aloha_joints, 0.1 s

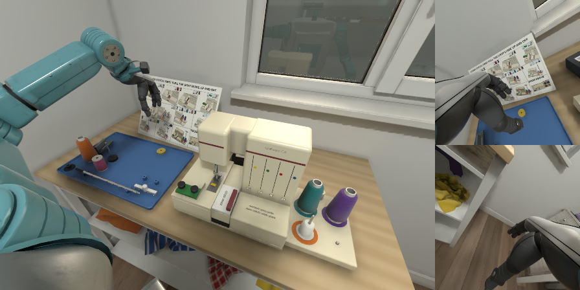R joints -23 38 1 114 20 -43 20, 341 -361 678, 0 0 -100, 100 0 0, 96, tips 15 -12 123, 21 106 124, 4 106 125. L joints 115 99 -85 99 73 -79 39, 417 604 1071, 5 -10 -99, -79 -61 2, 59, tips 15 -10 124, 24 -84 125, 6 -84 125. Torso joints 271. Base. Head 43 37. Camera 146 59 1341, 59 54 -60, 68 -74 0
[2.007, 1.730, -1.487, 1.734, 1.282, -1.380, 0.675, 0.61, 0.015, -0.010, 0.124, 0.024, -0.084, 0.125, 0.006, -0.084, 0.125, -0.406, 0.658, 0.021, 1.993, 0.356, -0.747, 0.352, 1.00, 0.015, -0.012, 0.123, 0.021, 0.106, 0.124, 0.004, 0.106, 0.125, 0.271, 0.000, 0.000, 0.000, 0.744, 0.644]

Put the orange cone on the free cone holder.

[2.029, 1.806, -1.526, 1.675, 1.246, -1.343, 0.630, 0.61, 0.015, -0.010, 0.124, 0.024, -0.084, 0.125, 0.006, -0.084, 0.125, -0.409, 0.660, 0.025, 2.001, 0.356, -0.752, 0.354, 1.00, 0.015, -0.012, 0.123, 0.021, 0.106, 0.124, 0.004, 0.106, 0.125, 0.270, 0.000, 0.000, 0.000, 0.743, 0.644]
